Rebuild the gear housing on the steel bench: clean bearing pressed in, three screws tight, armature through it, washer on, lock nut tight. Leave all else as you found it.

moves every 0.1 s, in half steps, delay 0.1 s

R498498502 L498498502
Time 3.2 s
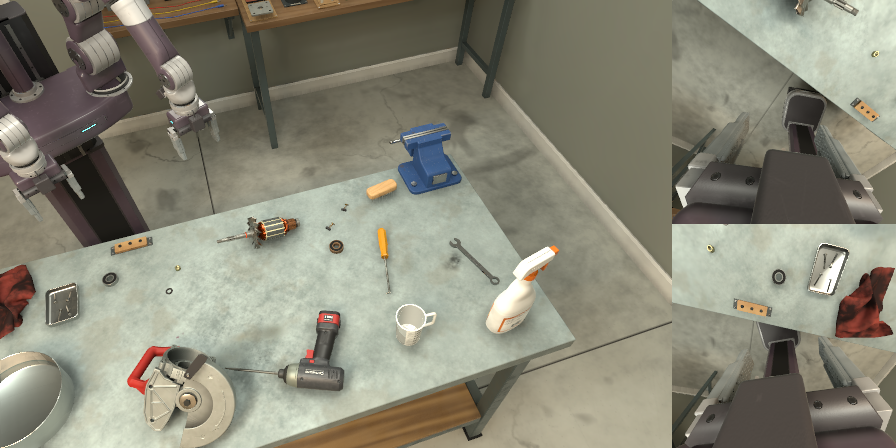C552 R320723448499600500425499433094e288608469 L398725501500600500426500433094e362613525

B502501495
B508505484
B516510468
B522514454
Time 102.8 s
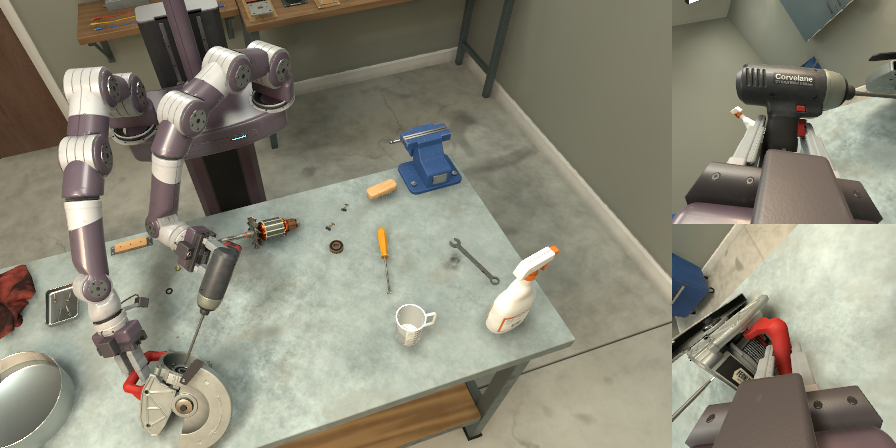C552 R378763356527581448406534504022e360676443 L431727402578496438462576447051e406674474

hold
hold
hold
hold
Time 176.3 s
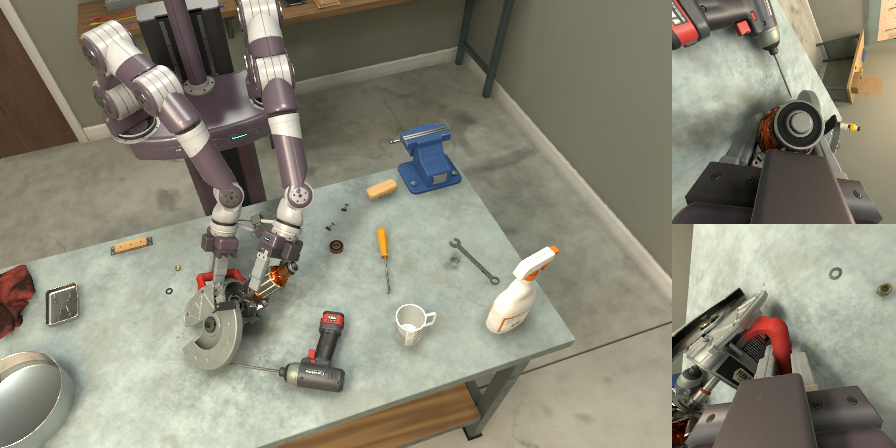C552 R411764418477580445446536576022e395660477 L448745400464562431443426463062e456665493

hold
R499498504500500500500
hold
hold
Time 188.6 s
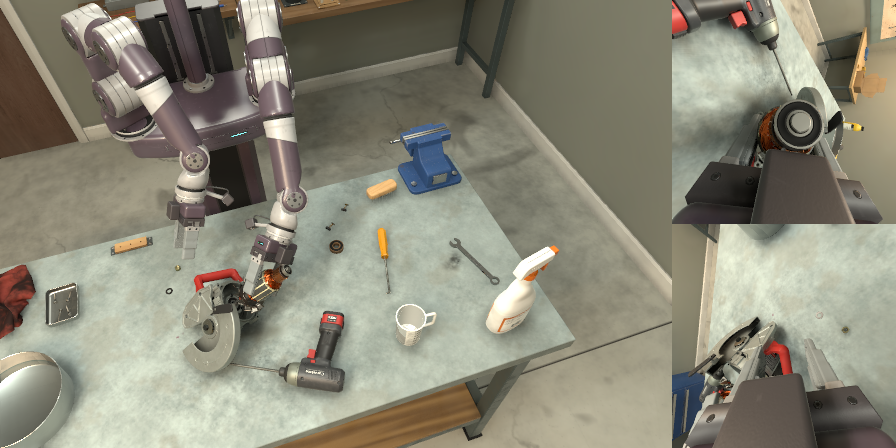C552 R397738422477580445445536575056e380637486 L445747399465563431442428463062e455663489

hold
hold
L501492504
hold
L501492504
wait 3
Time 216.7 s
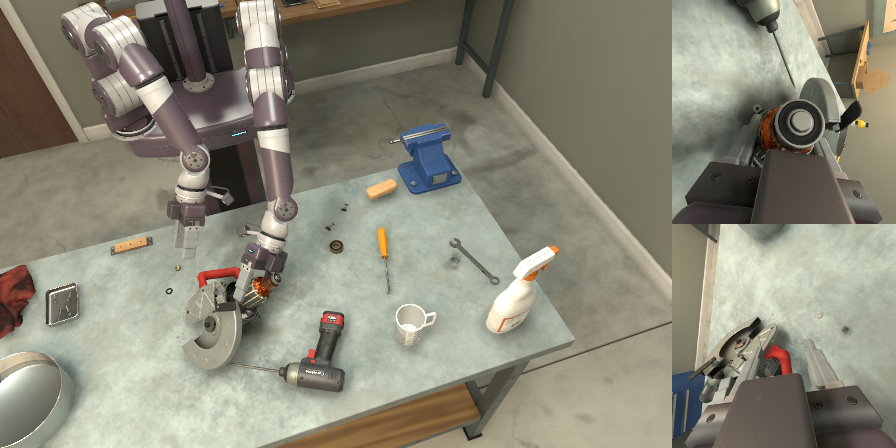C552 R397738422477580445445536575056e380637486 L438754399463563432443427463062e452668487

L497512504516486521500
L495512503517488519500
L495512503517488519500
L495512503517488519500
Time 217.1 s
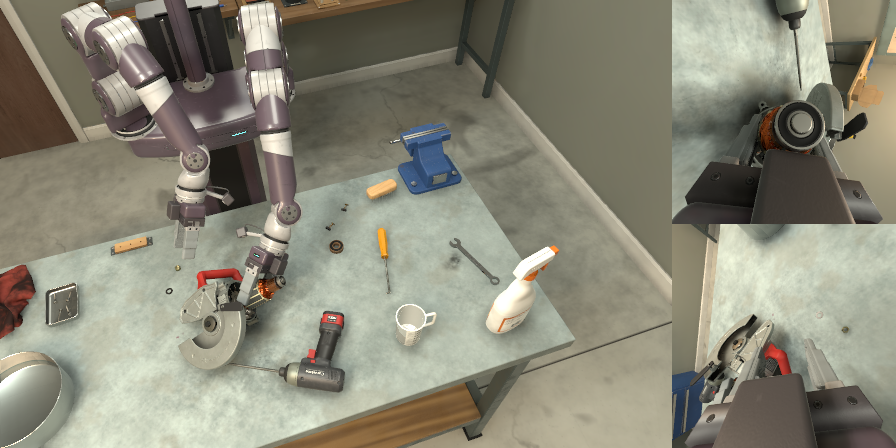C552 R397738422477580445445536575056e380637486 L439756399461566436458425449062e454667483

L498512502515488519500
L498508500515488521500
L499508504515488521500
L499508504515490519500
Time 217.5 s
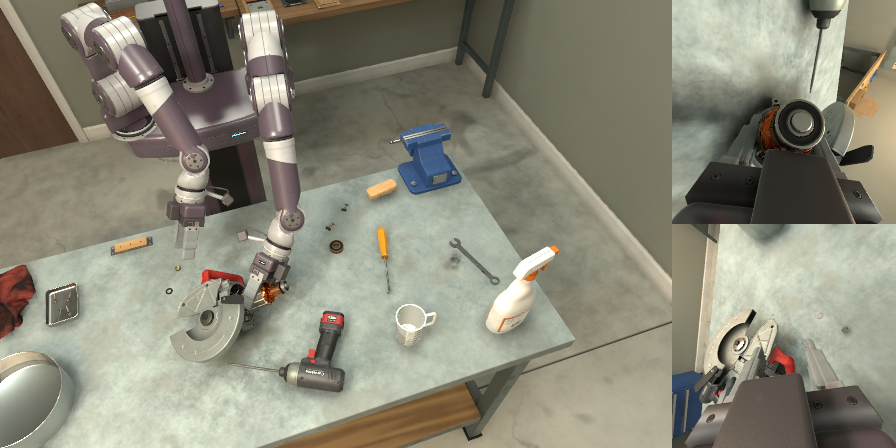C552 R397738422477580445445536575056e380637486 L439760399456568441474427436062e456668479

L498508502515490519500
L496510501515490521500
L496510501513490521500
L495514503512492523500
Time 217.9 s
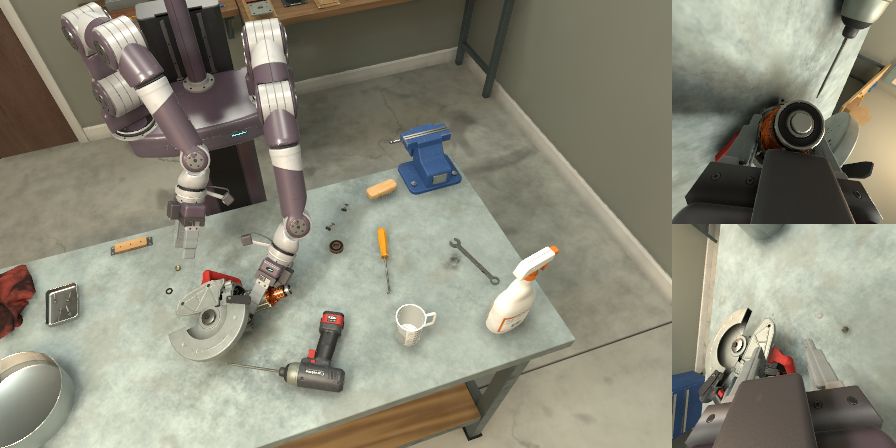C552 R397738422477580445445536575056e380637486 L439762399450567445489433427062e458671475

L493516505512492524500
L491518503510492522500
L491516503511496518500
L491514503508498512500
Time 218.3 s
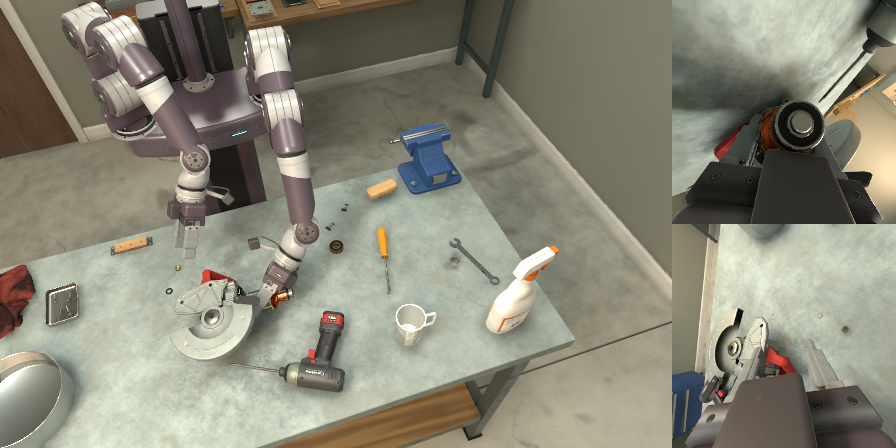C552 R397738422477580445445536575056e380637486 L439765399443562447506438422062e461676473

L493510503505498507500
hold
L489508502502500500518
hold
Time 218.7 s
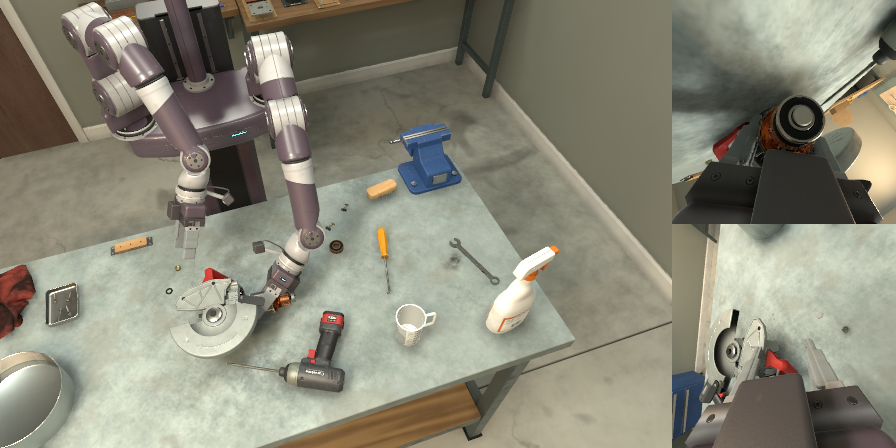C552 R397738422477580445445536575056e380637486 L439767399439560448511442420062e463679472

hold
L495500503500502498500
L497498506
L503496509
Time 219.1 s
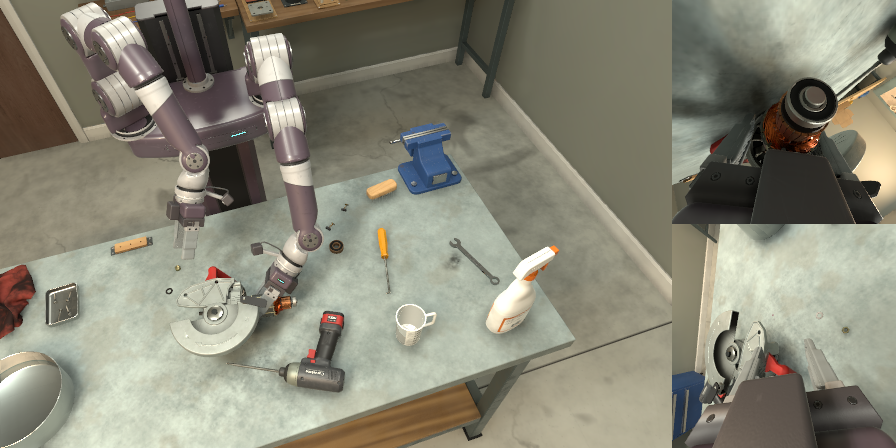C552 R397738422477580445445536575056e380637486 L438767399439560449511442419080e462679472

L508490510
L514476515
L517460519
L522440522
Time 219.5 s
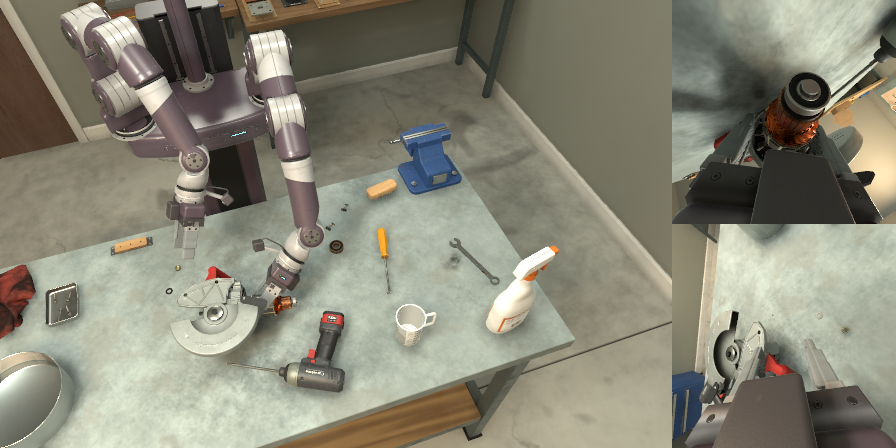C552 R397738422477580445445536575056e380637486 L439765401439561449510442419080e463676473

L526428525
L525420519
L519428518
L512450514
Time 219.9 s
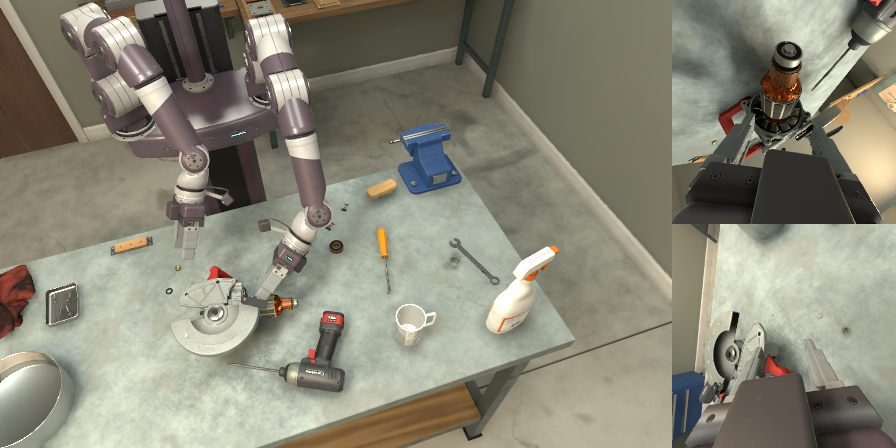C552 R397738422477580445445536575056e380637486 L445751405440561449510442419080e466663478

L508468510
L503484505
hold
L498498502
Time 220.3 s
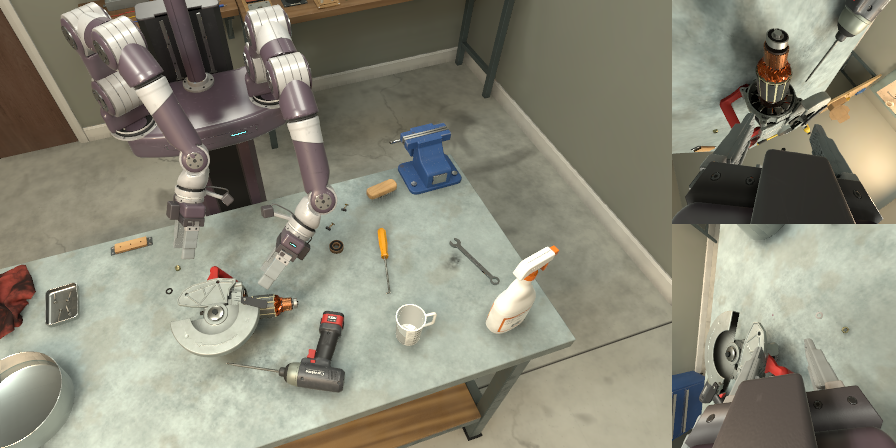C552 R397738422477580445445536575056e380637486 L447743407439561449511442419080e466657481

hold
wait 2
Re498502502 L500496502e500502500
R500496502e495504503 Le497504504
Re493508507 Le497508506
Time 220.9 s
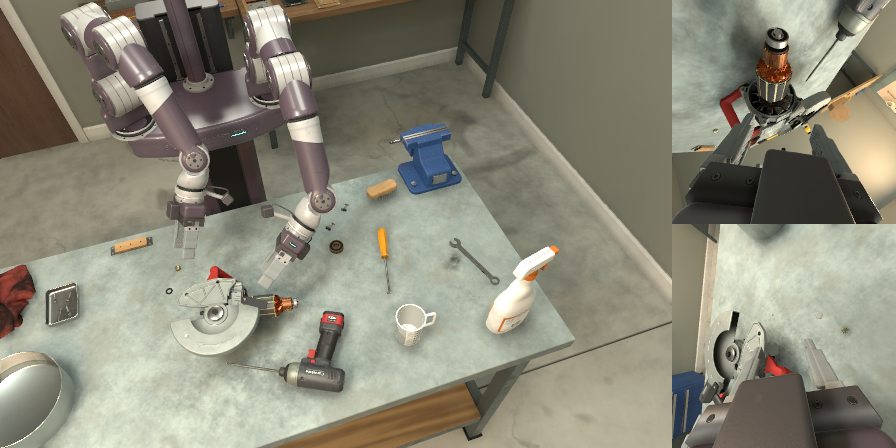C552 R397738422477580445445536575056e380637486 L447743407439561449510442419080e466657481

Re490510508 Le497508506
Re493508505 Le497506506
Re495506503 Le497504504
Re498504502 Le498504502
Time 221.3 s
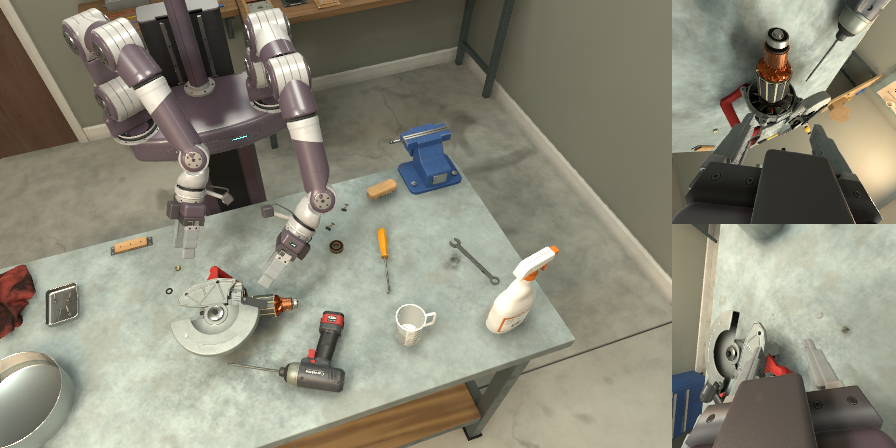C552 R397737422477580445445536575056e379639488 L447743407439561449510442419080e466658482

Re498504500 Le498504500
hold
Re500502500 L498498502e498502500
Le499506504
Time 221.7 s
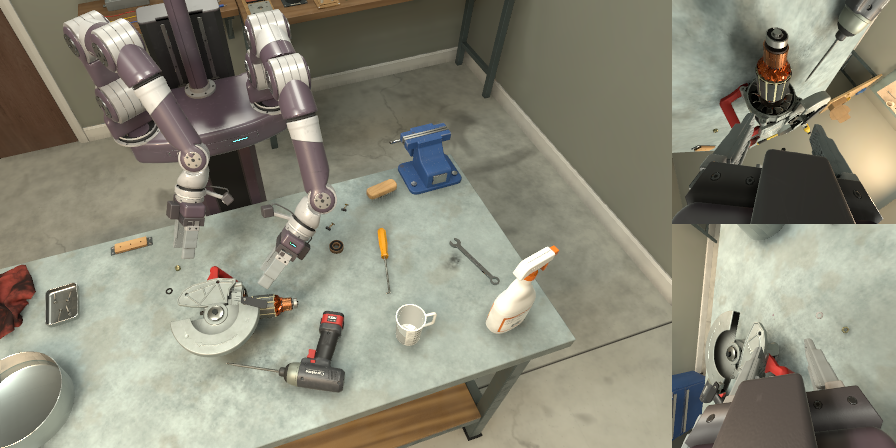C552 R397737422477580445445536575056e378640488 L447743407439561449510442419080e466659483

hold
R498498502
hold
hold
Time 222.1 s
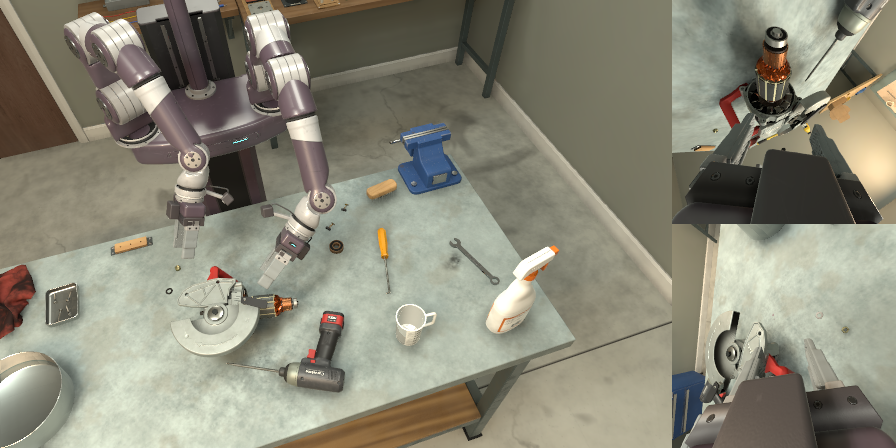C552 R397737422477580445445536575056e378640488 L447743407439561449510442419080e465659483

hold
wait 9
R506494491497498495470 L506504503499504494500
R514490476494494489500e497492491 L513510506497510485500e502504498
R523486461492486478500 L523520508495518473500e503502496
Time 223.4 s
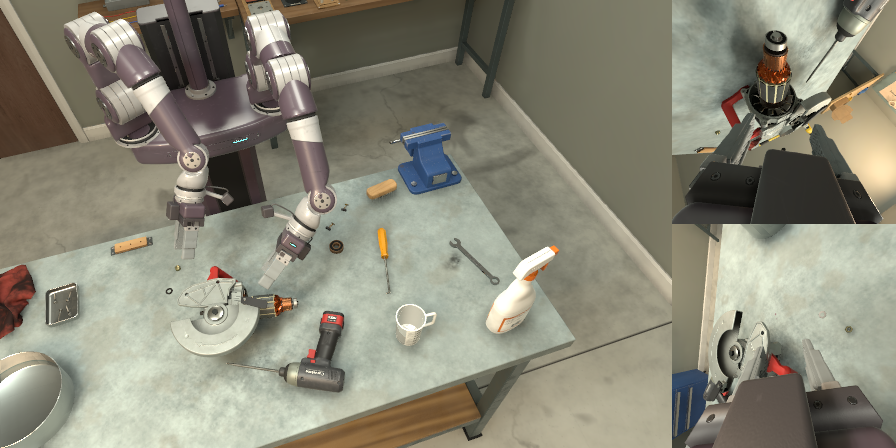C552 R398737420480580443445539574036e377640488 L448744407440563450507442419080e466659483

R533486451491480470500 L535528508493524460500
R539494452498474465500 L545534512490530452500
R536504460509470463500 L553534510490536445500
R515522482523470472500 L558534506490538441500
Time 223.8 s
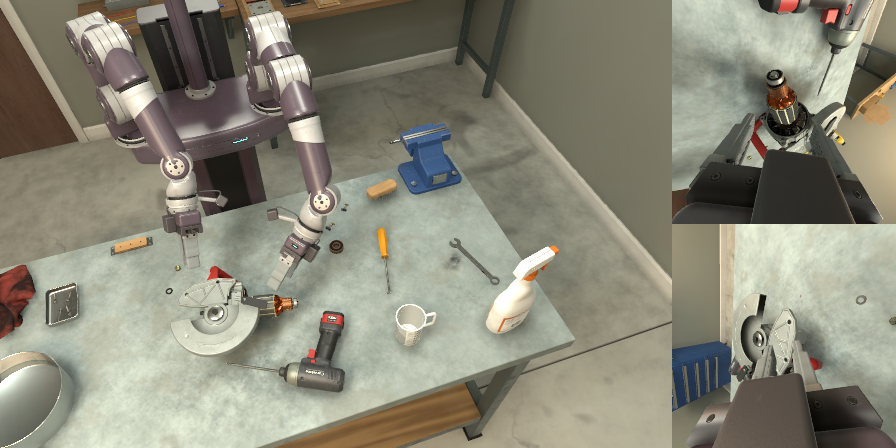C552 R406736409512581442444553563026e373640484 L458752409455578457466441427080e466660482

R493538503534472482500 L561528501488538443500
R475544514534482492500 L553518497490534452500
R462544522532490504500 L543510496493528460500
R457538525529492509500e501496435 L539504497492524464500
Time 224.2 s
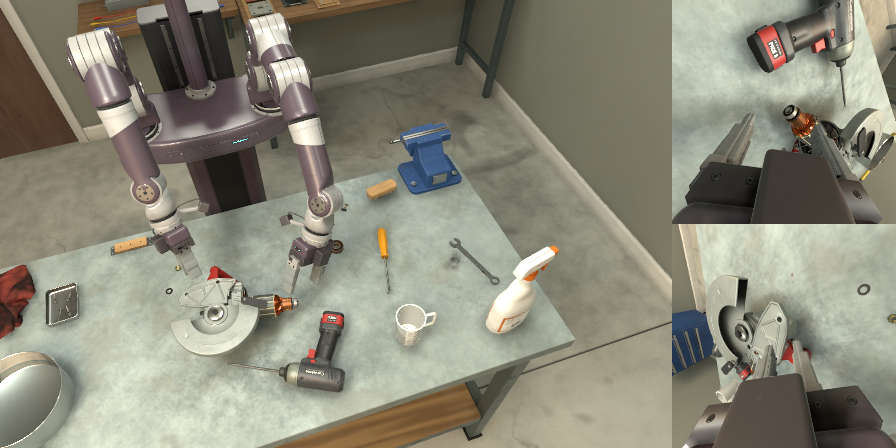C552 R403744411525590464439543566026e374633468 L469757409473588460432453443080e466660482

R450540530528494511500 L540500495492524464500
R440540528527498517500 L538498495492526466500
R439538524523500518500 L534500490494526466500
R440536518521502520500 L541496485493528462500
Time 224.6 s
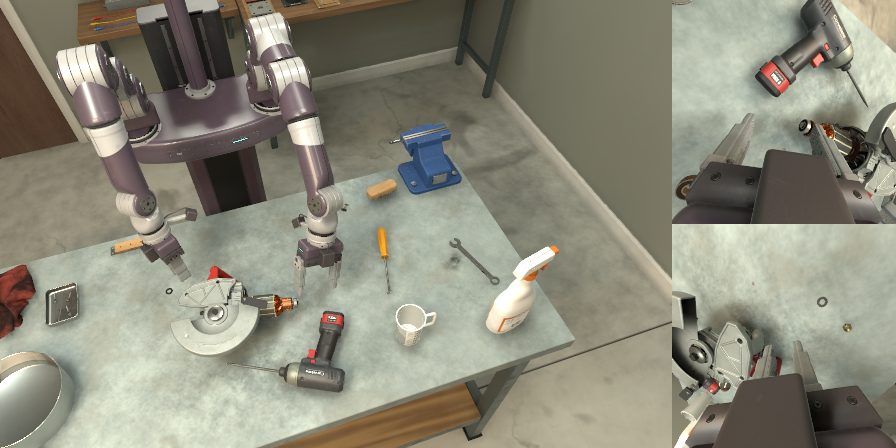C552 R392753417516598485434522571026e374634456 L478757407488590458412471461080e466660481

R436542517518502522500 L551490479490536454500
R445544514515502519500 L555484475489542447500
R464540510510502514500 L552478471489544447500
R481532505504500509500 L547472466489544447500
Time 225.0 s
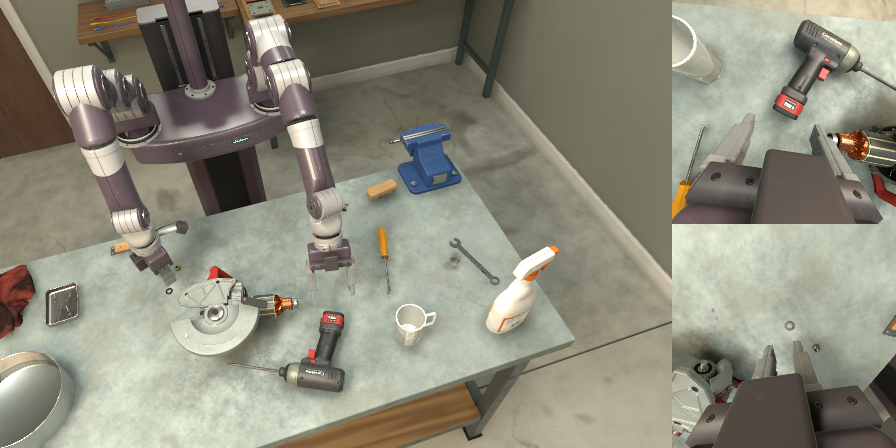C552 R380762420503600499433503574026e371640450 L489755401507588452401503490080e466661481

R494520501 L541468463489544447500
R498510502 L536462460487546447500
R500504502 L530460459487546447500
L524456458490546445500
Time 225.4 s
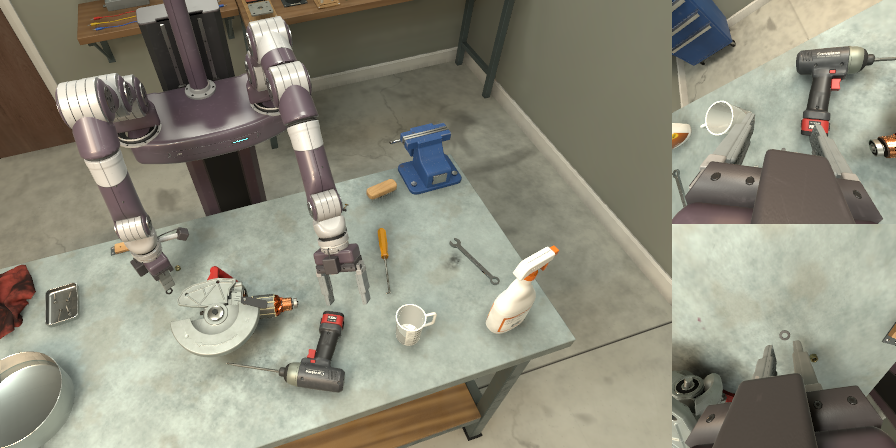C552 R378767421500600500433500574026e372644447 L497748392521577440412542522080e466661480

L516456458489546447500
L507454459489546449500
L502454458489546447500
L493456460489548447500
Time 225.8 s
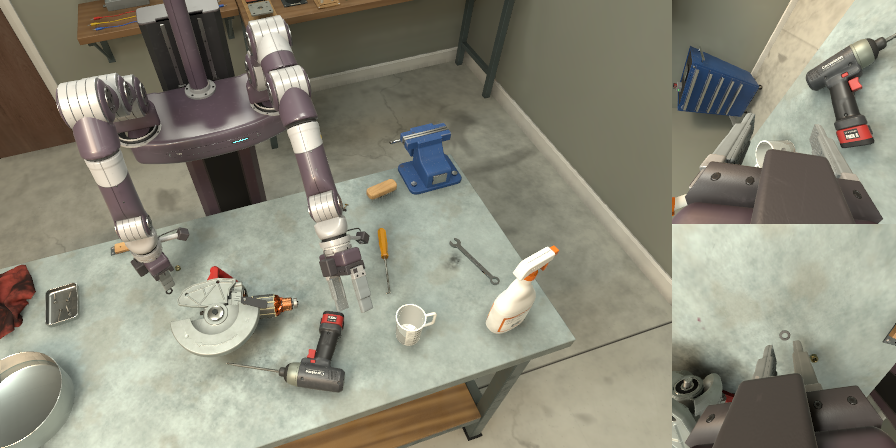C552 R378767420500600500433500574026e372645446 L500739382525562426448573544080e466664481

L485456461491548450500
L476456463491548450500
L469460468489548449500
L464464473488548451500
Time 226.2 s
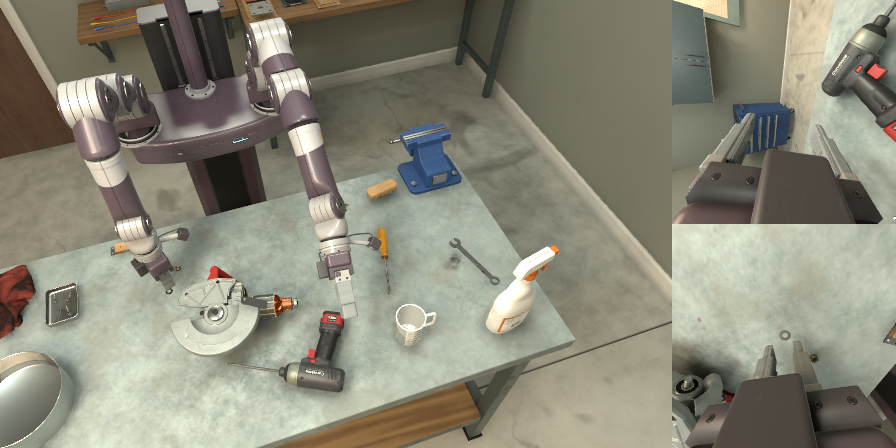C552 R378767420500600500433500574026e372645447 L496730373516548414499588548080e466666480

L460466476490548452500
L455472482490550452500
L450478487490550452500
L447482490490550454500
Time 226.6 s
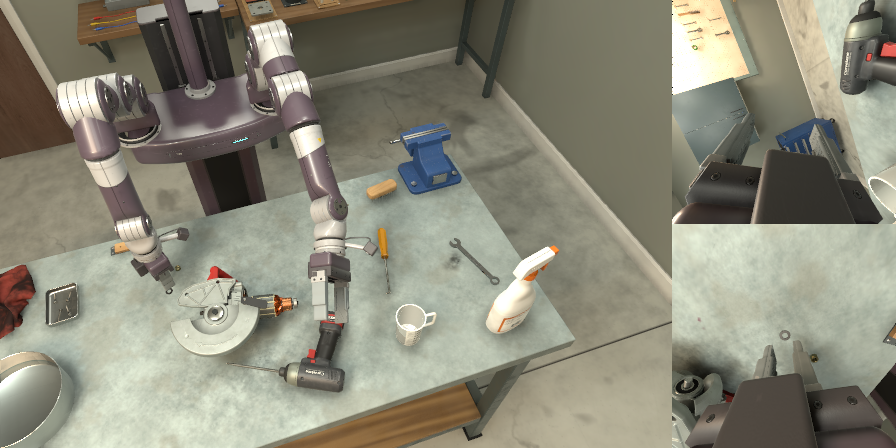C552 R378767420500600500433500574026e372645447 L486723368498538408548582533080e467667479

L444486496490552454500
L442494504490552454500
L443498510490552454500
L444504516492554456500
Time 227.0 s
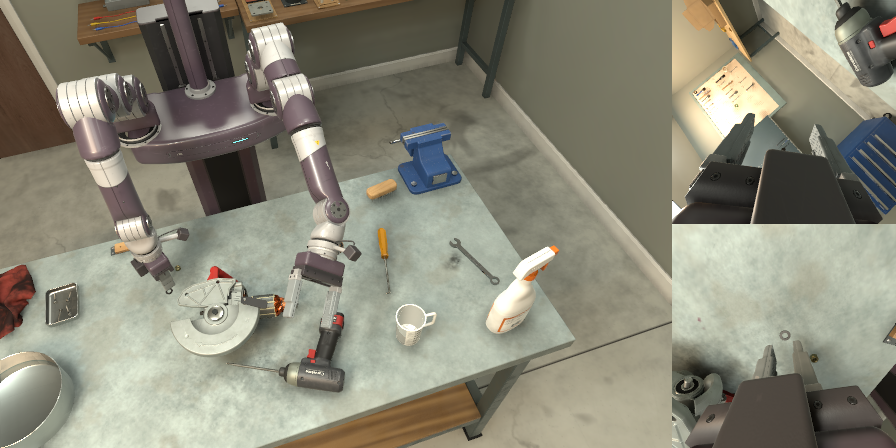C552 R378767420500600500433500574026e372645447 L474721367476536410581559502080e467668477

L447510525494556456500
L450516532494554456500
L455522537493556458500
L460526542495558459500
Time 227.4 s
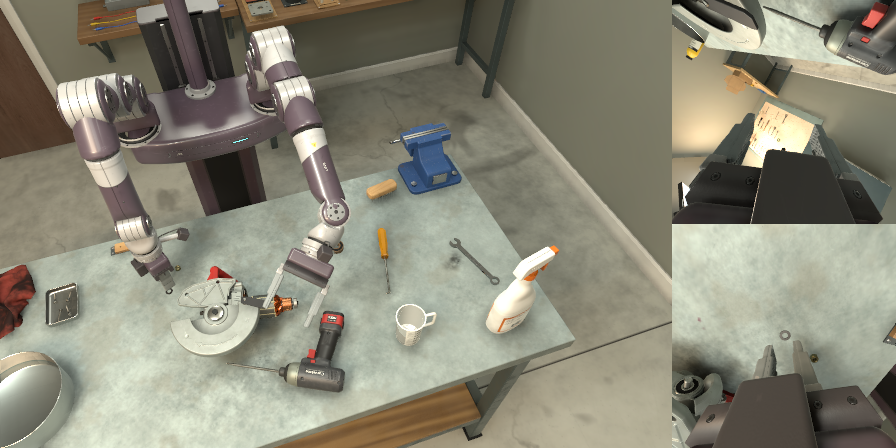C552 R378767420500600500433500574026e372645447 L463724372454543423589528463080e468668476

L467530547497558459500
L474534554497558461500
L481536560499558461500
L490540565503560462500
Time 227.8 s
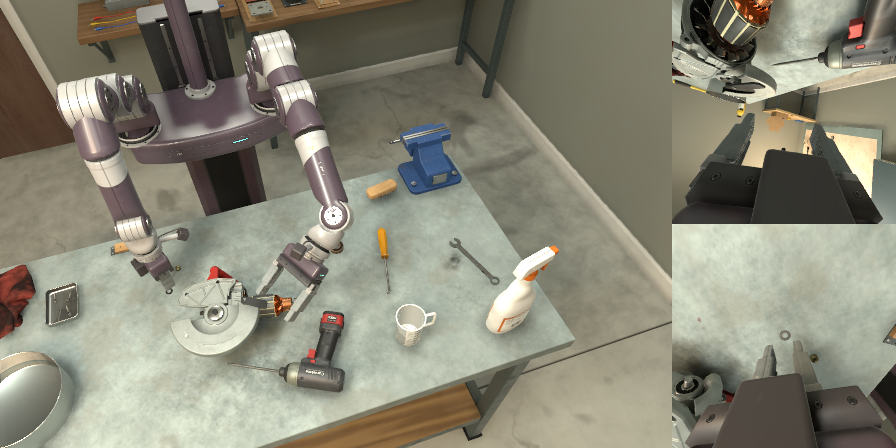C552 R378767420500600500433500574026e372645447 L456733385439561449564498423080e469670474

L500538567504560464500
L508536567504556466500
L511532561505550470500
L511526551506540477500
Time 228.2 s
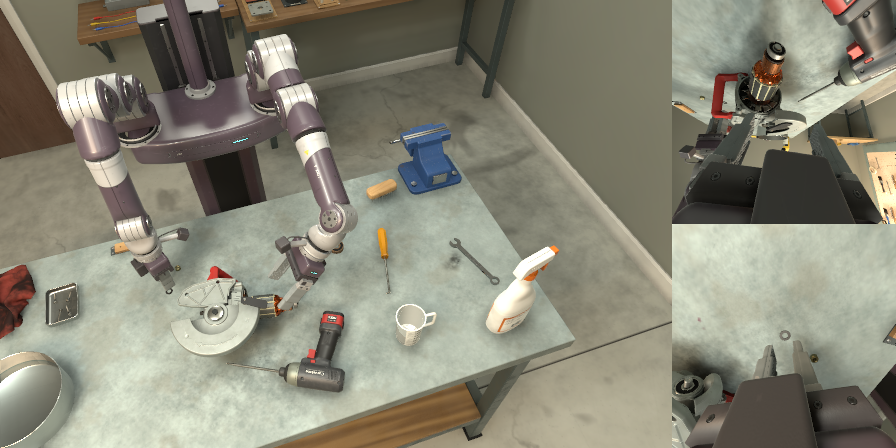C552 R378767420500600500433500574026e372645447 L457741398441577476524489404080e469671473

L508518536505528485500
L504508521504516491500
hold
hold
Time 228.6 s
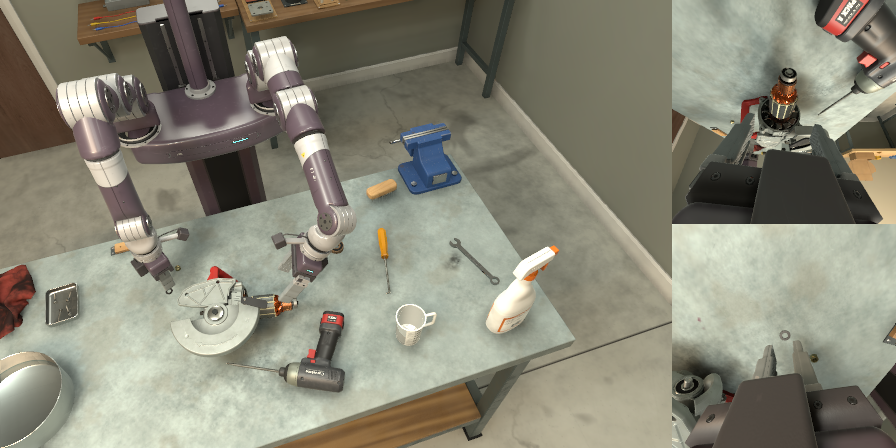C552 R378767420500600500433500574026e372645447 L459744403445582486509490401080e469671472

L500498502500500500500
hold
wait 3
R498504502 L493506503
R496510501 L486514501
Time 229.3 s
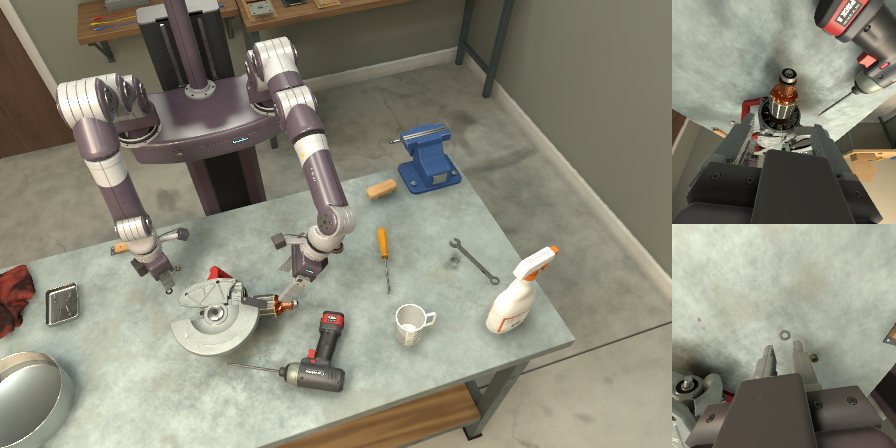C552 R378767420500600500433500574026e372645446 L458745403445582487509490401080e469672472

R496518501 L478526500
R496522501 L472534499
R496522499 L466544496
R496522501 L462550495
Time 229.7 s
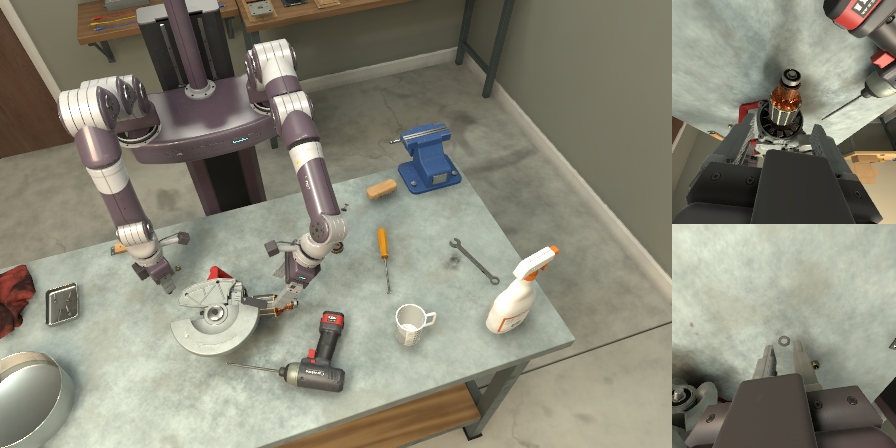C552 R377772420500600500433500574026e372648444 L453751403445582487509490401080e467674471

R498516502500500500500 L464550496498498500500
R500508502 L466546496
R500502502 L470540497
L474532497
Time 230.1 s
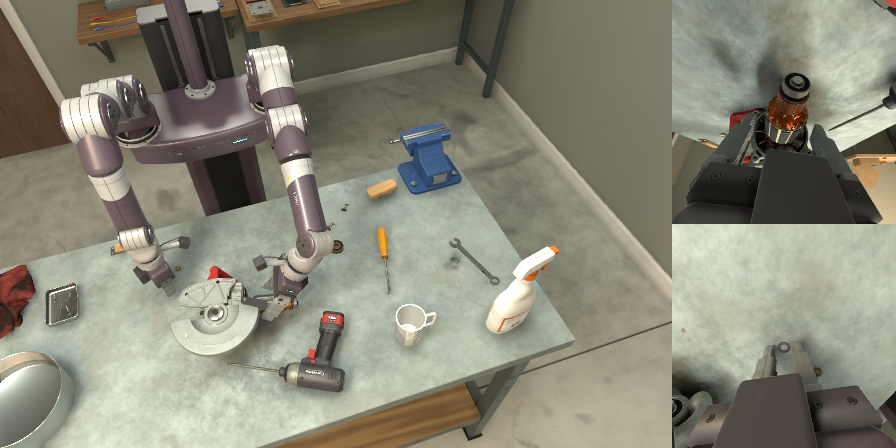C552 R377775420500600500433500574026e372651443 L446762401445582486510490401080e463681469

L482524497
L488518498
L492510501
L493506503
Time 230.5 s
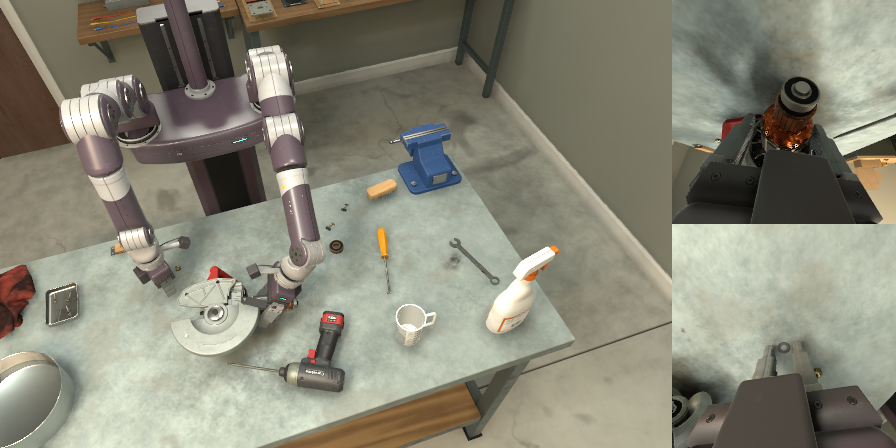C552 R377775420500600500433500574026e372651442 L442768400445582486510490401080e461686467

hold
hold
L500498502500500500460
L500498502500500500460
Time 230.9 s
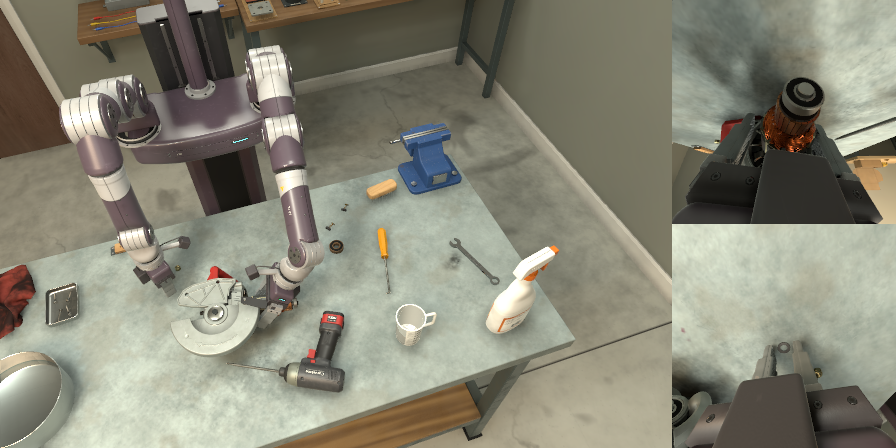C552 R377775420500600500433500574026e372651443 L441768400445582486510490401065e461687467

L500498502500500500460
L499498504500500500490
L499498504500500500490
L499498504500500500490
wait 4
R500500502
R500502502
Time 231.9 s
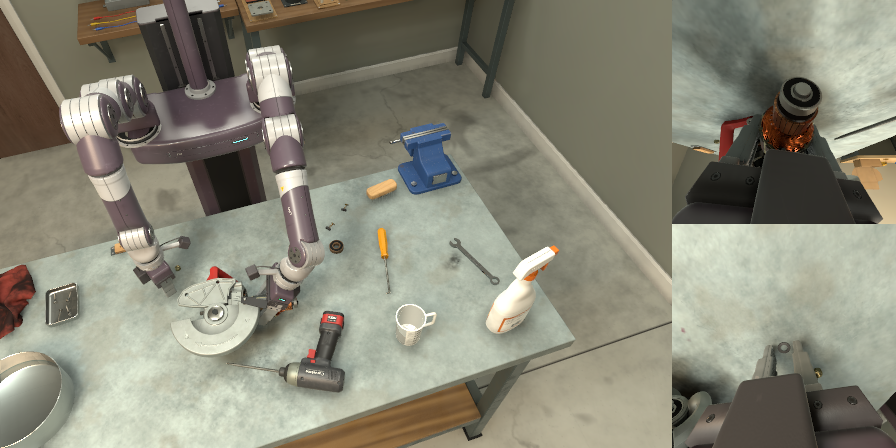C552 R377775420500600500433500574026e372651443 L441768400445582486510489401062e461686467

R500504502
R500504502
R500504502
R499504504
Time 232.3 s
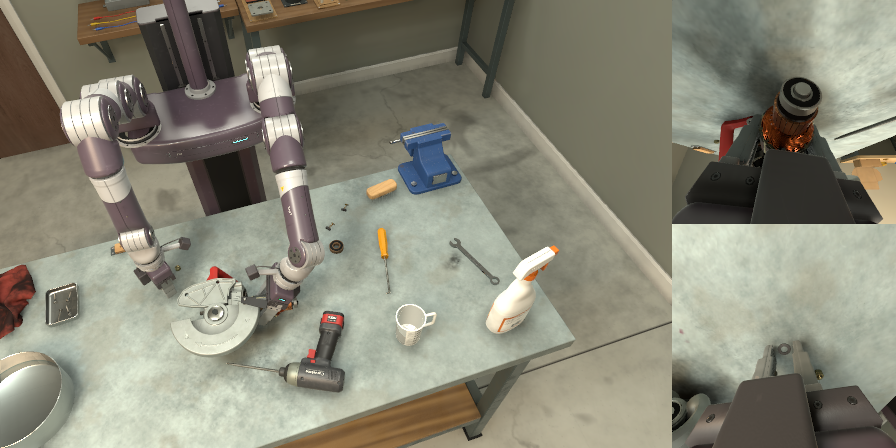C552 R377776420500600500433500574026e372652442 L441768400445582486510489401062e461686467

R499504504
R500504502
R500504502
R500504502
